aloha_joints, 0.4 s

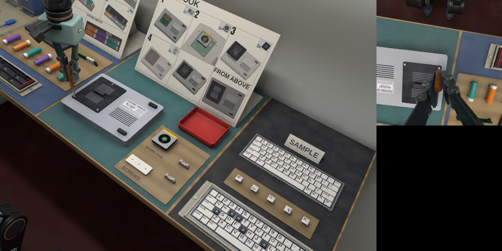R joints -47 38 -45 112 35 47 138, 462 85 109, -3 -2 -100, -41 91 0, 11. Torso joints 372. Base. Camera 21 -596 739, 59 35 -73, 59 -80 9
[-0.817, 0.658, -0.778, 1.958, 0.607, 0.817, 2.413, 0.08, 0.372, 0.000, 0.000, 0.000]

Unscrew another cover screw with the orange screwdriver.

[-0.766, 0.623, -0.695, 1.977, 0.544, 0.761, 2.140, 0.04, 0.371, 0.000, 0.000, 0.000]
